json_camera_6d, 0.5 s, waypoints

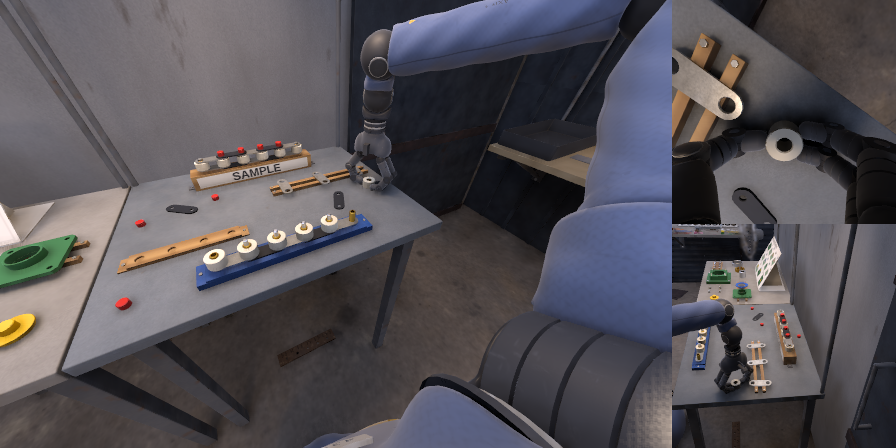R 108 -129 748, 0 77 64, 83 36 -42, 32, tips 0 -30 158, 15 26 160, -15 24 160. Base. Camera 384, 0 -77 -64
{"arm": {"position": [0.108, -0.129, 0.748], "rotation": [0.551, -0.533, 0.642, 0.834, 0.356, -0.421], "gripper": 0.032, "thumb": [0.000, -0.030, 0.158], "index": [0.015, 0.026, 0.160], "middle": [-0.015, 0.024, 0.160]}, "base": [0.000, 0.000, 0.000]}

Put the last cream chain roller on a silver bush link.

{"arm": {"position": [0.095, -0.126, 0.707], "rotation": [0.616, -0.502, 0.608, 0.788, 0.397, -0.471], "gripper": 0.016, "thumb": [0.000, -0.024, 0.156], "index": [0.015, 0.021, 0.159], "middle": [-0.015, 0.020, 0.159]}, "base": [0.000, 0.000, 0.000]}
